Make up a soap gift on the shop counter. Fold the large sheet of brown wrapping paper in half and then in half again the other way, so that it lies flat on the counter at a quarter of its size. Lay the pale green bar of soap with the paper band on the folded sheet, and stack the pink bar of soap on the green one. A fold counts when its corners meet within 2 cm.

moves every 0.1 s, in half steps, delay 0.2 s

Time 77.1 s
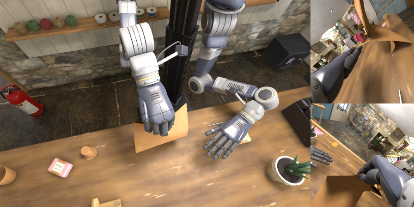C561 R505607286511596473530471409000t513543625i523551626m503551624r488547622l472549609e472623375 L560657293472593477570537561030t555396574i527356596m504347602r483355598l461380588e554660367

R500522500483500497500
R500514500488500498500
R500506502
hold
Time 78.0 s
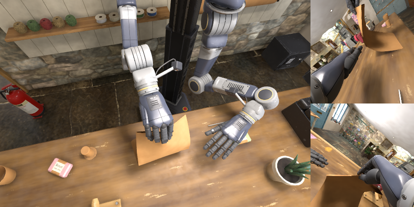C561 R506614284515590458529456415000t513543625i523550626m503551624r488547622l472549609e471632381 L560657293472593476570537561030t555396574i527356596m504347602r483355598l461380588e554660367

R482566499485486494500
R480576503481486495500
R479582509479492493500
R480582515479498493500
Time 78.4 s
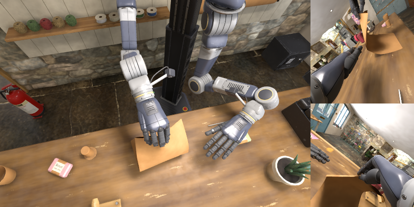C561 R504623283520587454533450420000t513543625i523550626m503551624r488547622l472549609e468639386 L560657293472593476570537561030t555396574i527356596m504347602r483355598l461380588e554660367

R481582523479500493500
R484578527481500493500
R486564526485500494500
R488550526489500496500
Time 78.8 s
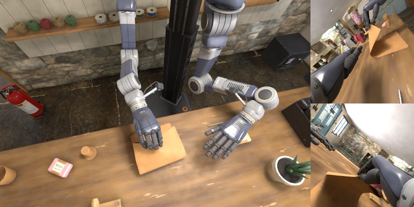C561 R500641285525577442533436430000t513543625i523550626m503551624r488547622l472549609e464651402 L560657293472593476570537561030t555396574i527356596m504347602r483355598l461380588e554660367

R491536522491500497500
R495522517
R496510511498500500500
R499502506
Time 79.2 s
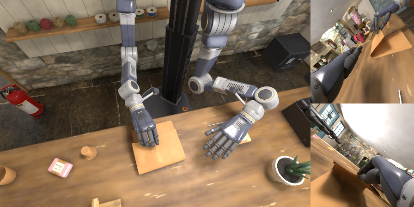C561 R497652290528570434530429437000t513543625i523550626m503551625r488547622l472549609e462656413 L560657293472593476570537561030t555396574i527356596m504347602r483355598l461380588e554660367

hold
hold
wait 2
R499500516 L476502500498500500500
R497502531 L451506498496500503500
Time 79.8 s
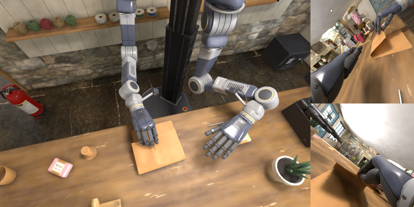C561 R497654291528570434530428437000t513543625i523550626m503551625r488547622l472549609e462657414 L560657293472593476570537561030t555396574i527356596m504347602r483355598l461380588e554660367

R494506541500504498500 L431510497496502503500
R493510548 L420512494496504503500
R494520550500504500500 L414514493497504505500
R495526545500506500500 L414514493495504505500
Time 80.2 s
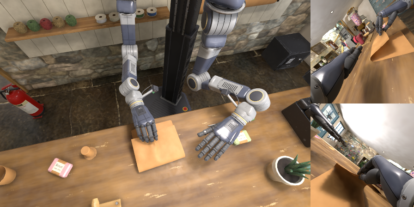C561 R496655296527570434529428437000t513543625i523550626m503551625r488547622l472549609e463659420 L550659292470592475570539560030t555396574i527356596m504347602r483355598l461380588e553661373

R496534537 L414514493495504505500
R497538531 L414514493497502505500
R497536523 L414514493497502505500
R498530514 L416514493495504505500
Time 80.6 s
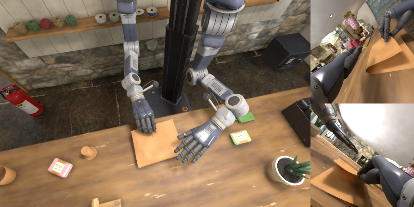C561 R495661306525569433527428436000t513543625i523550626m503551625r488547622l472549609e464661431 L531662289467591474571542556030t555396574i527356596m504347602r483355598l461380588e553661381

R499524508 L428510495
R499516504 L445508496496502503500
L459506498496502503500
L471502498
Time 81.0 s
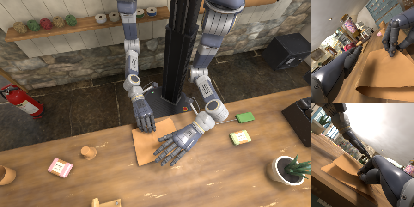C561 R494668309525569433527428436000t513543625i523550626m503551625r488547622l472549609e464661435 L513665287464589473571545554030t555396574i527356596m504347602r483355598l461380588e553662383

L486500500
hold
hold
R500498502498502500500
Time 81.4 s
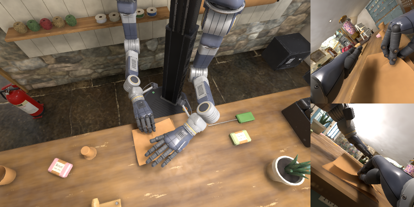C561 R494669309525569433527428436000t513543625i523550626m503551624r488547622l472549609e464661436 L506666286463588472571547553030t555396574i527356596m504347602r483355598l461380588e553662383

hold
R503500504500500500500
hold
hold
